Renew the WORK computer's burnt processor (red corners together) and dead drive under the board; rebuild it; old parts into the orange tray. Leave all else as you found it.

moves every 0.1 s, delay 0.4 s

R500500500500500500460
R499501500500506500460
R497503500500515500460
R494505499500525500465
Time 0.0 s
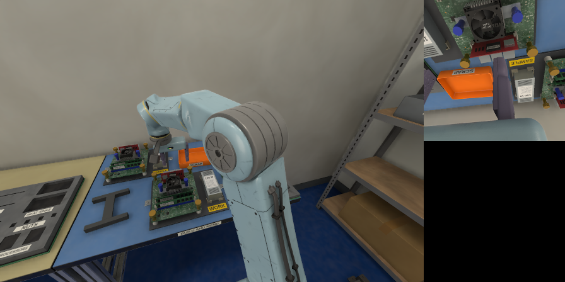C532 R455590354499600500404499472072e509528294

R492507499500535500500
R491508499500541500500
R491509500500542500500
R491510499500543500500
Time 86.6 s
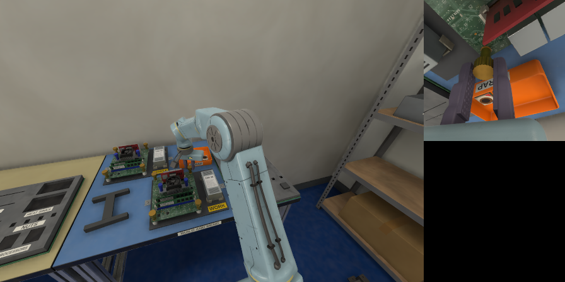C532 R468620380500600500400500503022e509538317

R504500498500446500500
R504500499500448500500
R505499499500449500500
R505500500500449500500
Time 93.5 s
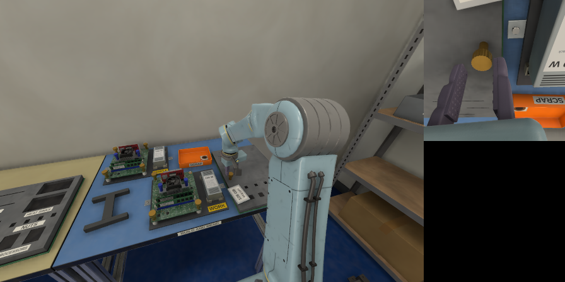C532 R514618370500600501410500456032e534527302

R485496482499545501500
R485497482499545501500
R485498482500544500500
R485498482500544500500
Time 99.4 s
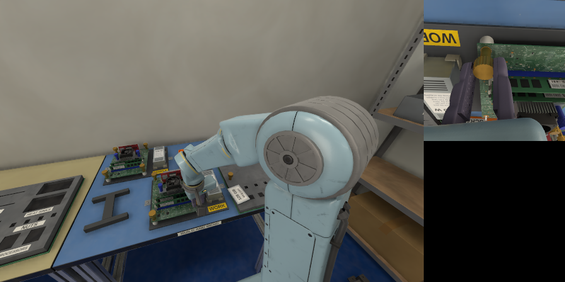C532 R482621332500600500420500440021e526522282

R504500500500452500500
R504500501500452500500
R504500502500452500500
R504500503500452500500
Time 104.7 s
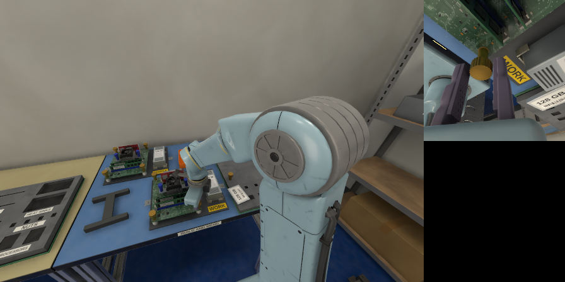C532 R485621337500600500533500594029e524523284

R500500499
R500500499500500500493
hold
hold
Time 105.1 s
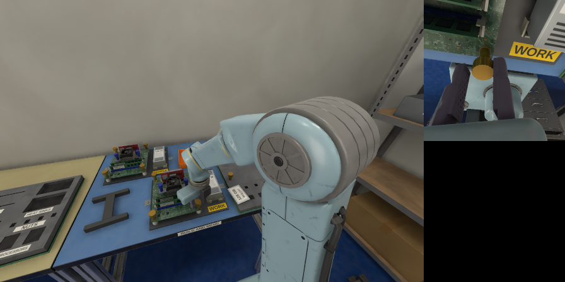C532 R486621336500600500579500561027e524522281

hold
hold
R499500500500488500500
R499500501500475500500
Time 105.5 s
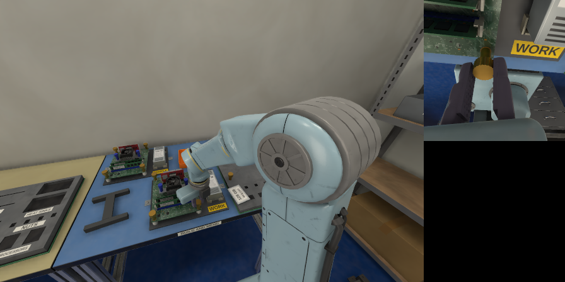C532 R486621335500600500581500558022e524522281

R498500502500463500500
R497500502500454500500
R496500501500450500500
R496500500499449500500
R496500500499448500500
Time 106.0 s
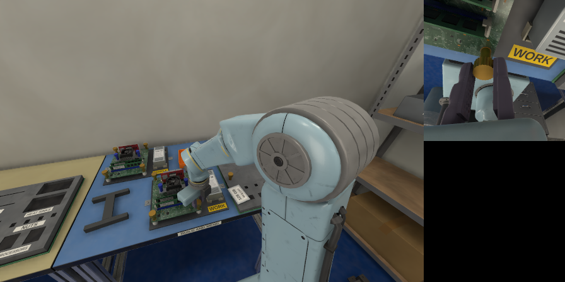C532 R486621336500600500565500576022e524522282

R496500499500448500500
R496500498500447500500
R497500497500448500500e504501503
R497500497500449500500
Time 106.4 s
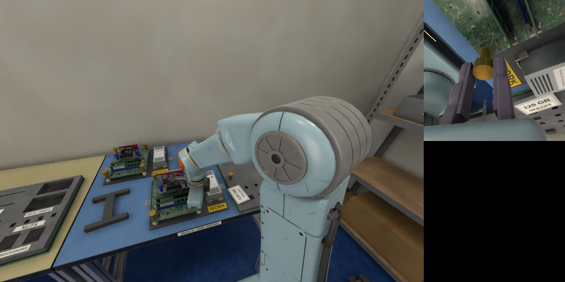C532 R484621336500600500494499600022e524522283

R498500496500449500500
R499500496500450500500
R500500496500451500500
R500500496500451500500
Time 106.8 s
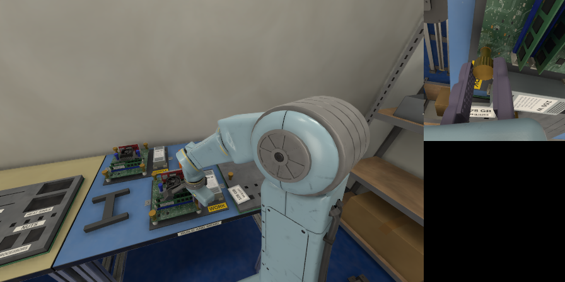C532 R482621335500600501425499566022e524523284

R501500496500451500500
R502500496500450500500
R502500497500451500500
R503500497500452500500
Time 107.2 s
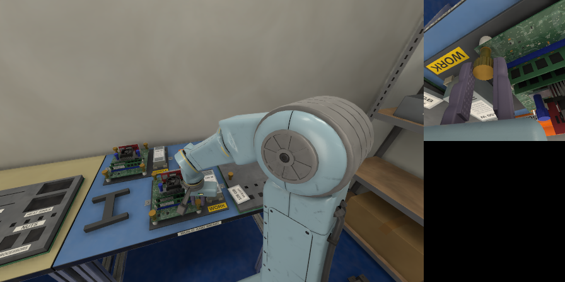C532 R481620333499600500400499496022e525522284

R503500498501452500500
R504500499501452500500
R504500499500453500500
R504500500500453500500
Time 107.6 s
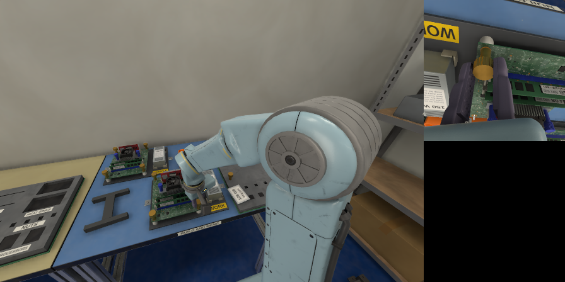C532 R482621332499600500430500429022e526522282

R504500501501453500500
R504500501501453500500
R503500502500453500500
R503500503500452500500
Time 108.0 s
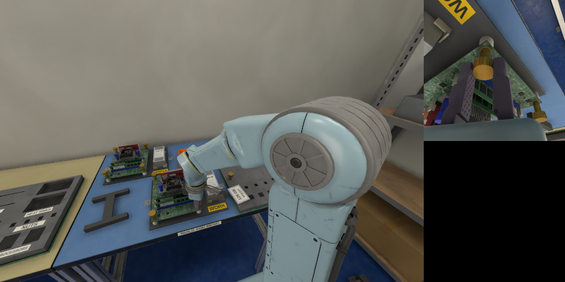C532 R484620331500600500495500400022e527522281

R503500503500452500500
R502500503500452500500
R501500504500451500500
R501500504500453500500
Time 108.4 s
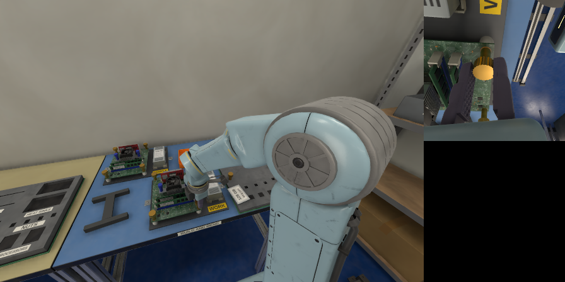C532 R486620332500600500562500421022e527522281

R500500503500462500500
R500500502500473500500
R500500501500486501500
hold
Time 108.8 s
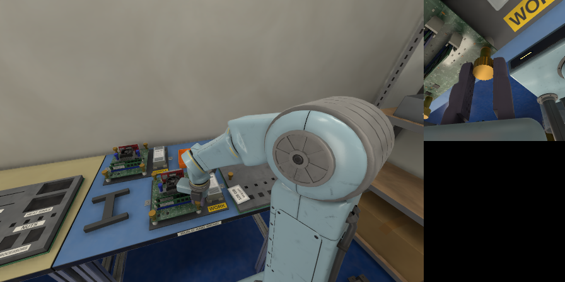C532 R487620333500600500599500483022e528522282

hold
R500500499500500500510
R500500500500500500508
hold
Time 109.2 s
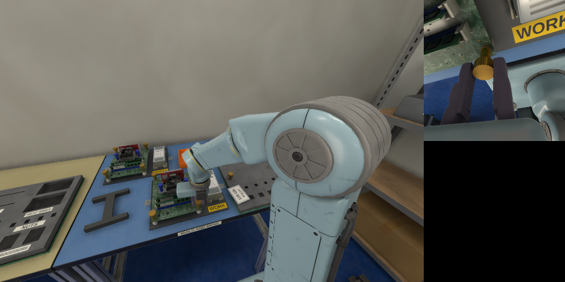C532 R487620334500600500599500516022e529522283

hold
hold
R501500499500508500500
R502500498500520500500
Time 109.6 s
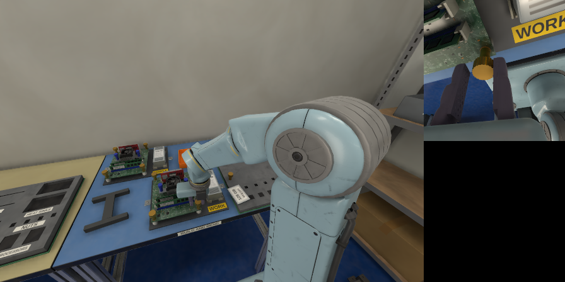C532 R487620334500600500599500516030e528522283

R502500496500533500500
R500500495500543500500
R498500494500547500500
R497500495500548500500
R497500496500548500500
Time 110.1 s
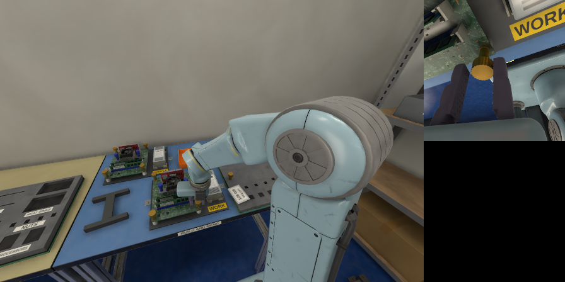C532 R487620334500600500600500502030e528522282

R496500497500547500500
R495500497500547500500
R495500498500546500500
R494500499500546500500
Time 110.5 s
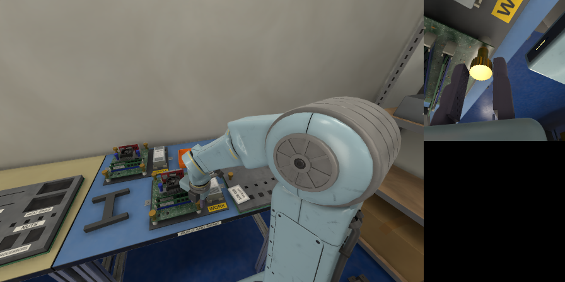C532 R487620332500600500578500438030e528522280

R494500500500546500500
R495500501500547500500
R495500502500547499500
R495500504500547499500
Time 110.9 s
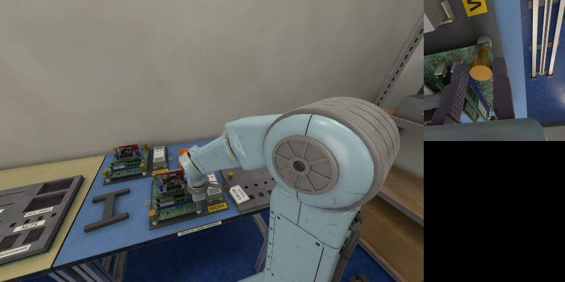C532 R485620330499600500518500402030e527522279

R495500504500548500500
R496500504500549500500
R497500505500549500500
R499500506500549500500e501501507
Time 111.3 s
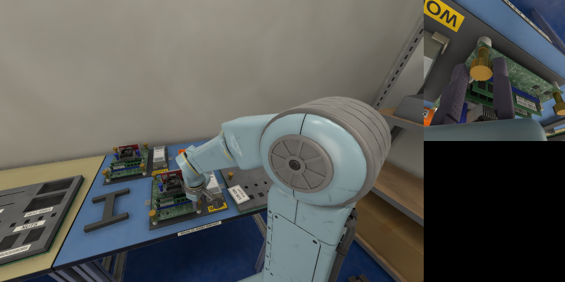C532 R483620331500600500450500413030e526522281

R500500506500550500500
R501500506500550500500
R501500505500551500500
R503500506500551500500
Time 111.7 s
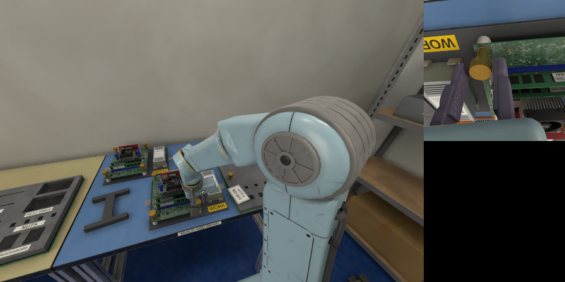C532 R481620333500600500405500469030e525522283

R504500506500552500500
R504500504500552500500
R505500502500552500500
R506500501500551500500
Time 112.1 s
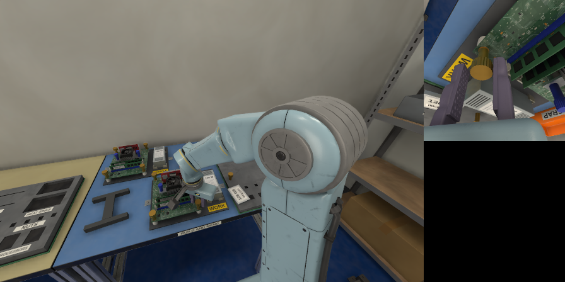C532 R481620335500600500410500544030e525523285

R507500501500551500500
R506500500500552500500
R506500498500552500500
R505500497501550500500
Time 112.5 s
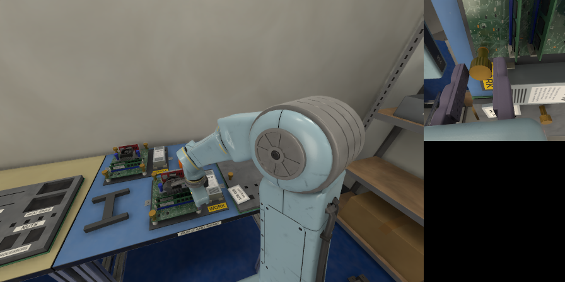C532 R483620337500600500469500595030e524523285

R503500496501542500500
R501500495500530500489
R500500497500516500500
hold
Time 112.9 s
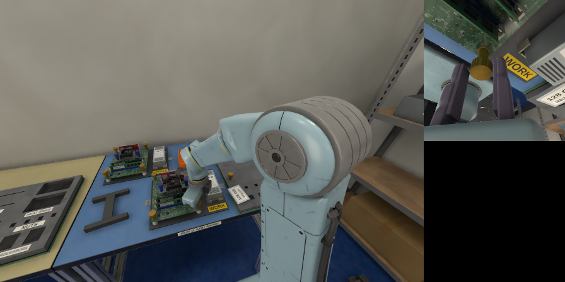C532 R486620337500600500545500589030e524522283

hold
R500500500500500500493
hold
hold
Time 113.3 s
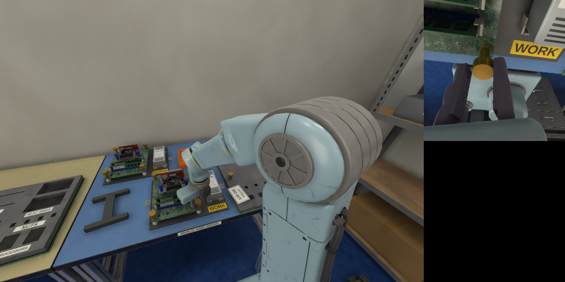C532 R486620335500600500581500559023e524522281

hold
R499500501500488500500
R498500502500475500500
R497500502500464500500
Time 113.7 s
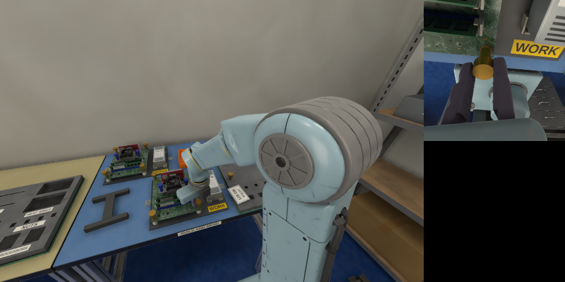C532 R486620335500600500581500558022e524522281

R496500502500455500500
R495500502500450500500
R495500501500449500500
R495500500500448500500
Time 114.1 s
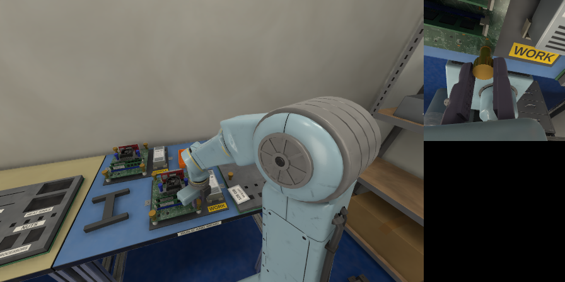C532 R486620336500600500569500572022e524522282

R495500499500447500500
R496500498500448500500
R496500497500448500500
R497500496500449500500
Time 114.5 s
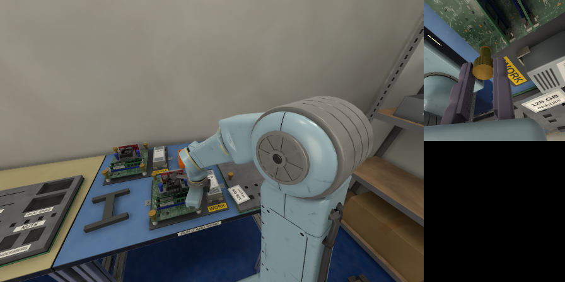C532 R484620336500600500504500600022e524522283

R497500496500450500500
R498500496500450500500
R499500495500451500500
R500500495500450500500
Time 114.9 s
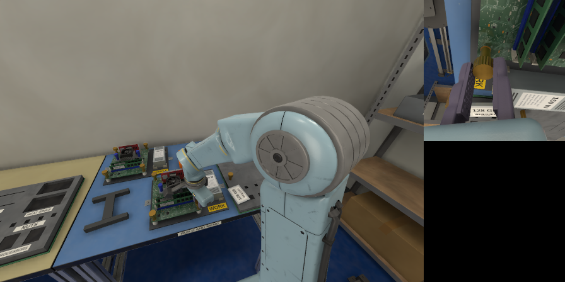C532 R482620336500600501431499572022e524523284

R501500495500450500500
R502500496500450500500
R503500496500451500500
R503500497500453500500
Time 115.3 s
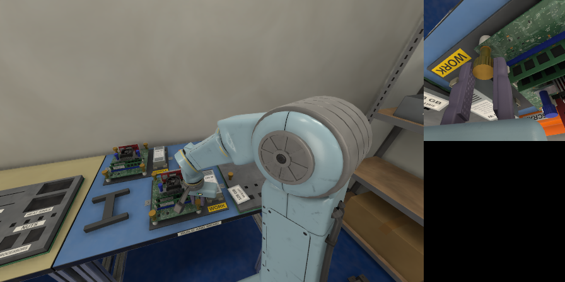C532 R481620334499600500400499506022e525522283

R504500497500453500500
R504500498500452500500
R504500499500453500500
R505500500500453500500
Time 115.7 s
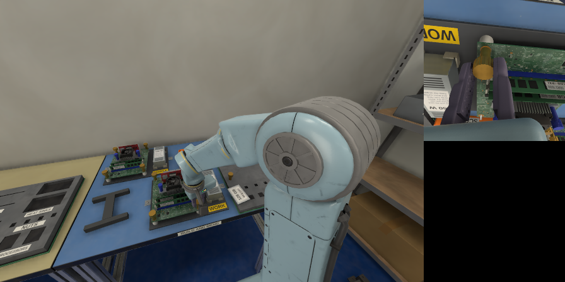C532 R482620332499600500424500435022e525522282

R505500500500453500500
R504500501500452500500
R504500502500453500500
R504500503500453500500e505500503
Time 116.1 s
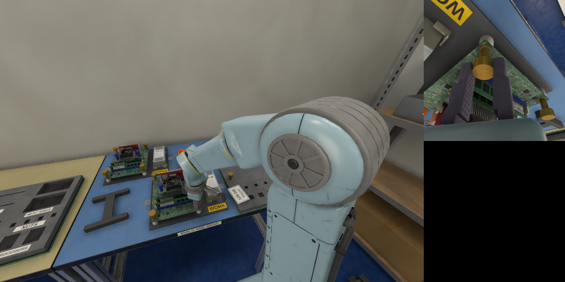C532 R484620331500600500486500401022e526522281

R503500503500452500500
R503500504500452501500
R501500504500452500500
R501500505500453500500
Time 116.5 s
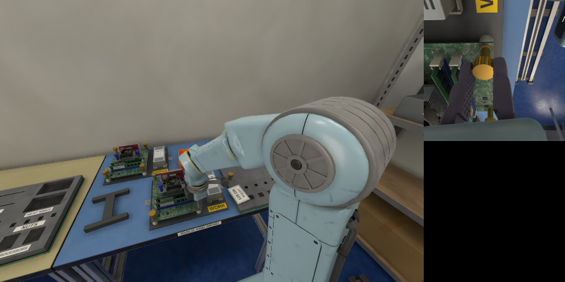C532 R486620331500600500554500416022e527522280

R501500504500462500500
R500500502500473500500
R500500501500486500500
hold
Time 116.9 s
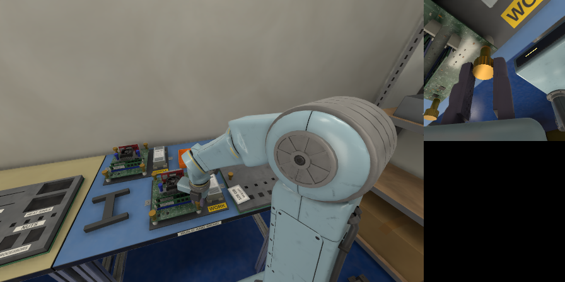C532 R487620333500600500597500474022e528522282

hold
R500500500500500500510
R500500500500500500508
hold
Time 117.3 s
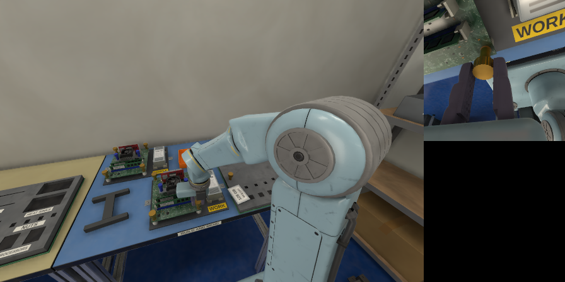C532 R487620334500600500599500516022e529522283

hold
hold
R501500499500507500500
R503500498500517500500
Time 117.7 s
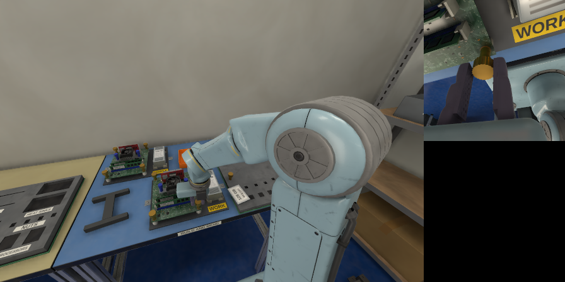C532 R487620334500600500599500516029e529522283

R502500497500530500500
R500500496500541500500
R498500495500545500500
R498499495500547500500
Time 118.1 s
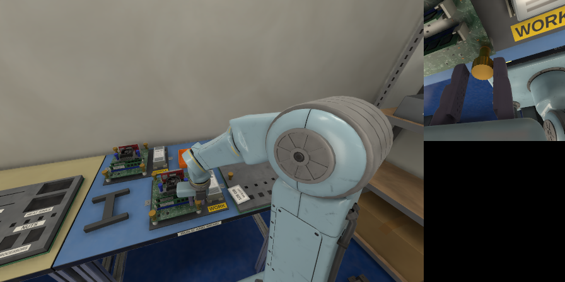C532 R487620334500600500600500508030e529522283

R497500495500547500500
R496500496500548500500
R495500497500548500500
R495500498500547500500
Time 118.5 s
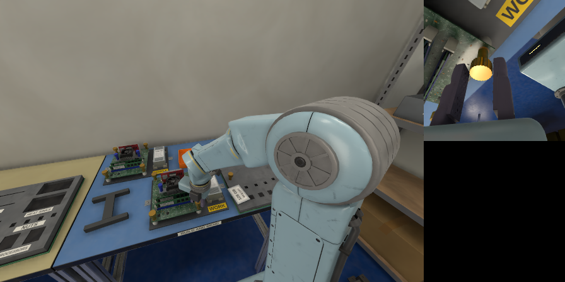C532 R487620332500600500586500449030e528522281

R495500500500539500500
R496500502500530500489
R498500502500518500500
R499500501
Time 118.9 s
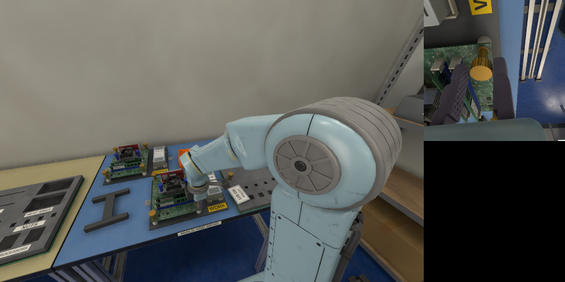C532 R485620330499600500530500405030e527522279

R500500501500501500493
hold
hold
hold
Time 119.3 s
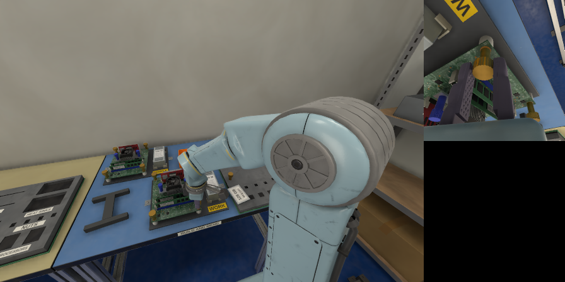C532 R484620331499600500493500400022e527522280

hold
R500500500500490500500
R501500500500478500500
R503499501500467500500
R504499501501457500500
R504499502501453500500
